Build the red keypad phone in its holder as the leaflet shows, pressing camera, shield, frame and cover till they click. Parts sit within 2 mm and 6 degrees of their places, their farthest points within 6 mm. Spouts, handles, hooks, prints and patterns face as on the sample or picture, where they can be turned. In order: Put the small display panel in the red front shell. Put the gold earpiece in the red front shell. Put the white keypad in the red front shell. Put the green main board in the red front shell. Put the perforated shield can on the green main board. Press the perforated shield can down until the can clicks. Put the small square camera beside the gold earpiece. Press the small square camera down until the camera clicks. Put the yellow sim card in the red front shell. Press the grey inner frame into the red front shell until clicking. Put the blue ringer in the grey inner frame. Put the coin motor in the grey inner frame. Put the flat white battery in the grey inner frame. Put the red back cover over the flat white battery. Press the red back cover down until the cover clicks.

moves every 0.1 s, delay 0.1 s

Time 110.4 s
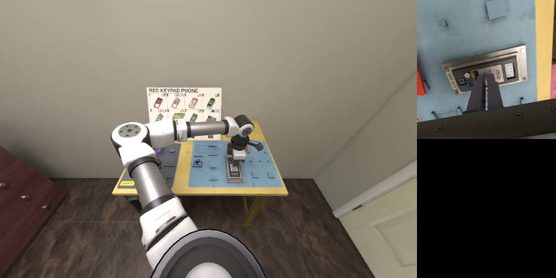C543 R531635354500600500499500400007e446567321 E500543

R510493537496506500540
R513498546495508500533
R514504550495509501500
R514509551495509501500
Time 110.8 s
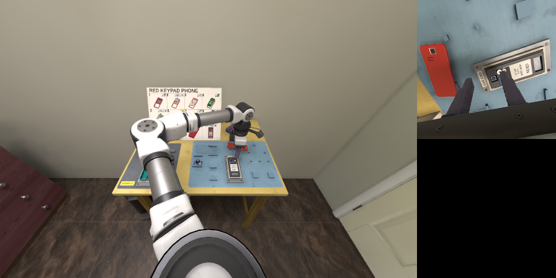C543 R536632370500600493489493401052e456568327 E500543

R512510547496508501500
R511510539497507501500
R507507526499505501500
R503504513
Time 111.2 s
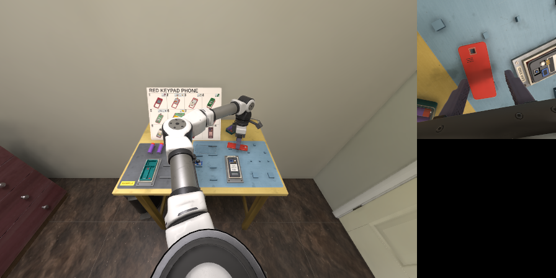C543 R541636389497599487478487403061e474572334 E500543

R501502505500501500500
R500501502
hold
hold
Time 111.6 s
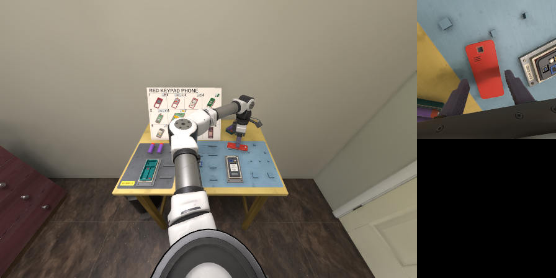C543 R541637391497599487477486404061e478573336 E500543

hold
R501503500
R501506499
R500507498
R500507498499499501500
R500508499
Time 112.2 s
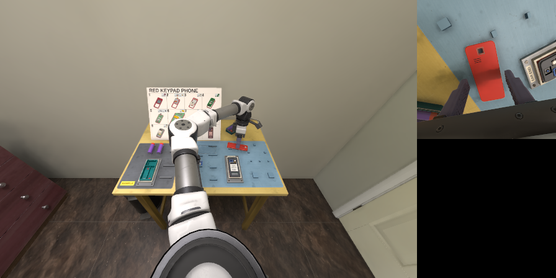C543 R541639390497599487477486404061e478574336 E500543

R500509499
R500508499
R500505499
hold
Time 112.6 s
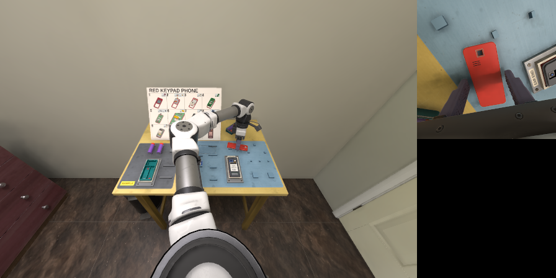C543 R541642390496599486478485404061e479576336 E500543

hold
R500500500500500500486
hold
hold
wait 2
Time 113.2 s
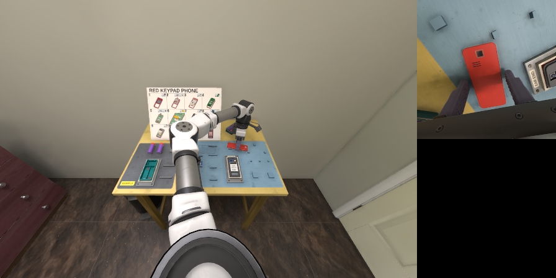C543 R541643390496599486478485404056e479576336 E500543

hold
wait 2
R500498500
R500495500
R499489498500497499500
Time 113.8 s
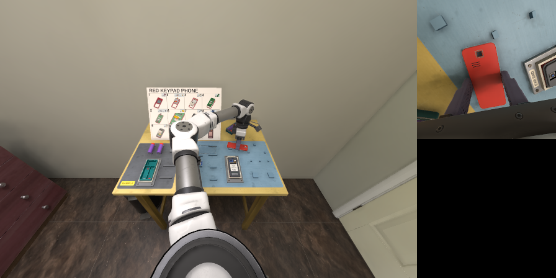C543 R541642390496599486478485404050e479576336 E500543

R498482494501492499500
R496479486502481500500
R494480478503468500500
R493486471503458500500
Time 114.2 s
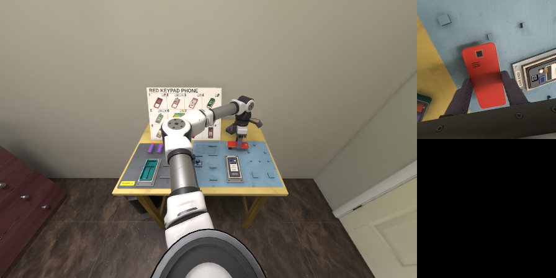C543 R540635386500599488498488401050e474572334 E500543

R491492466503453501500
R490498465503450502500
R489502465503449502500
R489505465503449503500
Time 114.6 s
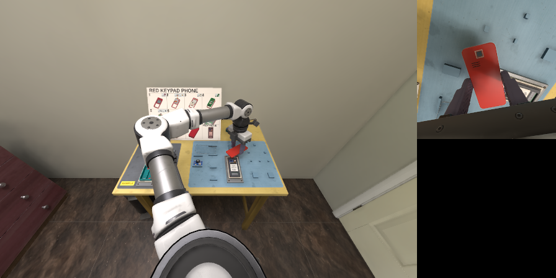C543 R536632371505600495563493423050e459566328 E500543

R489508465502450504500
R490509468501455503500
R491509473501462503500
R494507483500475502500
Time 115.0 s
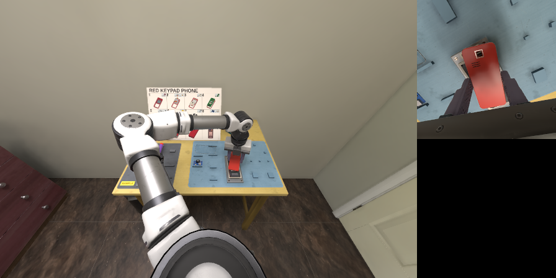C543 R532635357502600501598498481050e450560321 E500543

R498503492500487501500
R499501497500494501500
hold
R500500500
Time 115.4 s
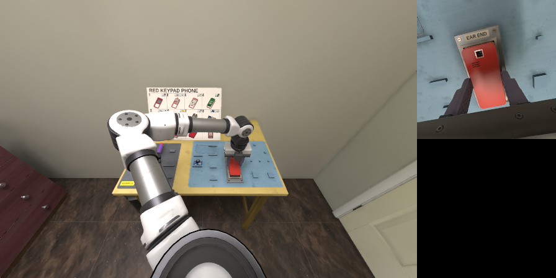C543 R530637354500600501600500500050e449557320 E500543

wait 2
R501501500
R501502500500500499500
R500503500
R500503500
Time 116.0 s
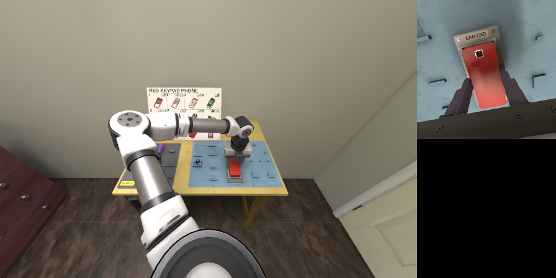C543 R531637354501600501600499500050e449558320 E500543

R500502500
R500502500
R500502500
R500502500500500500505
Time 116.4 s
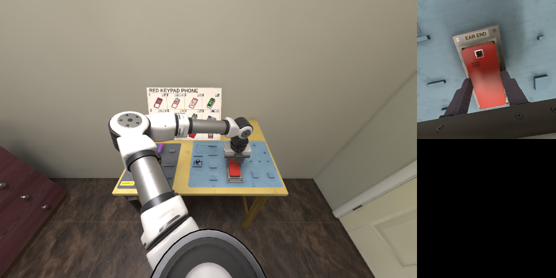C543 R531638354501600501600499500050e449558320 E500543

hold
hold
hold
hold
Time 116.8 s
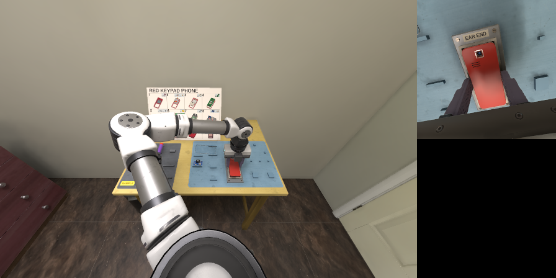C543 R531639354501600501600499500055e449559320 E500543

hold
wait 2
R500495500e501494501
R500490500500500500469
hold
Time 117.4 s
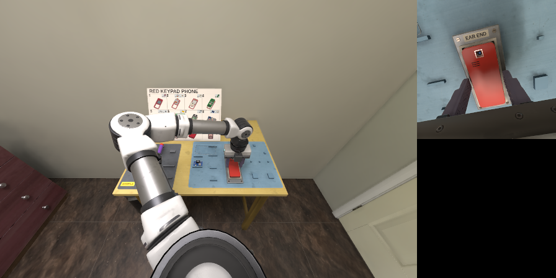C543 R531639353500600501600500500055e449560320 E500543

R500498500
hold
hold
hold
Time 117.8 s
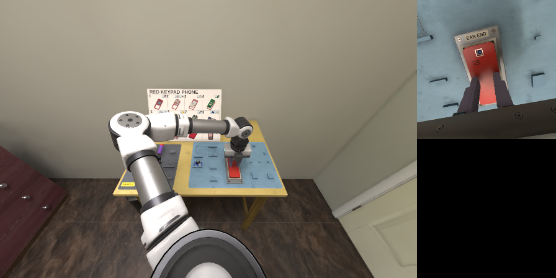C543 R531638354501600501600499500024e449558320 E500543

R500501500
R500503499
R500505499
R500506499
R500507500
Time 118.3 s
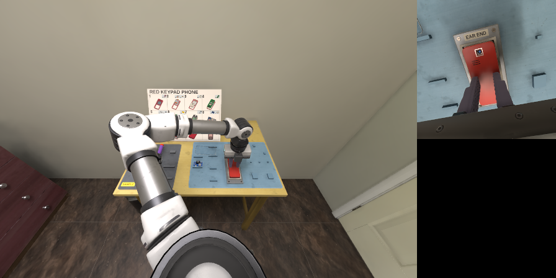C543 R531639353500600501600500500024e449559320 E500543

R500508500
R500511500
R500514500
R500517500
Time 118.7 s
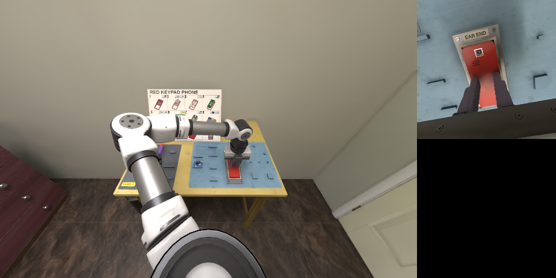C543 R531640354501600501600499500024e449560321 E500543

R500519500
R500520500
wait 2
R500521500
R500522500
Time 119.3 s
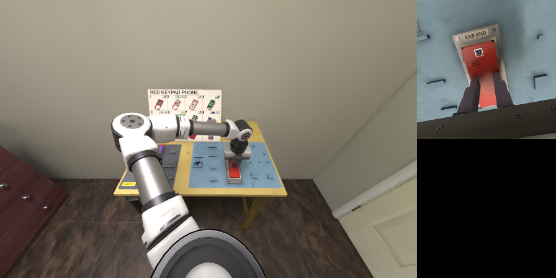C543 R531641354501600502600499500024e449560322 E500543

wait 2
R500517500
R500512500
R500507500
R501501499
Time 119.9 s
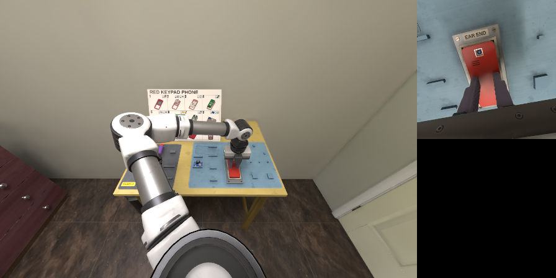C543 R531640354500600501600500500024e449560321 E500543

R501498500
R501495500
R500485500
R500476499500500500540
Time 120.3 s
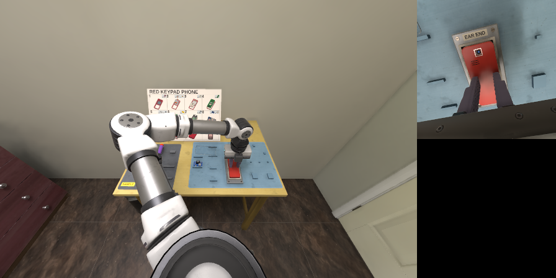C543 R531638353500600501600500500024e449559321 E500543

R500469496500500500540
R500465493500500500540
R499467491499500500540
R500473491499500500540
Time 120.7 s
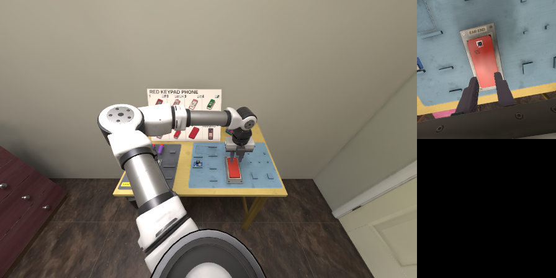C543 R531624351501600501600499500035e448552318 E500543

R500483493500500500528
R500491496
hold
R500500500
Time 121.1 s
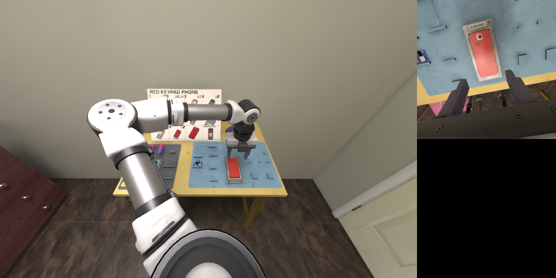C543 R531618348501600501600499500070e447547315 E500543

hold
hold
hold
hold
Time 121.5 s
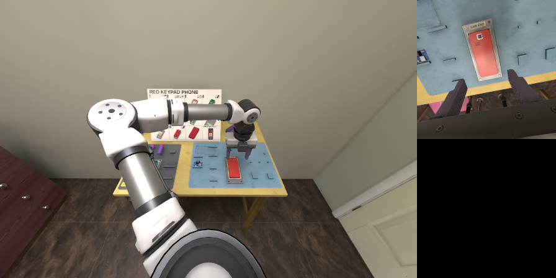C543 R531618348501600501600499500070e447547315 E500543

hold
hold
hold
hold
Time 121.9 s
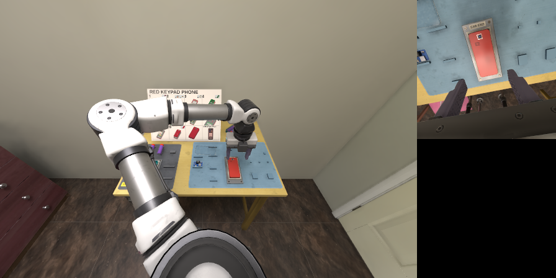C543 R531618348501600501600499500070e447547315 E500543

done
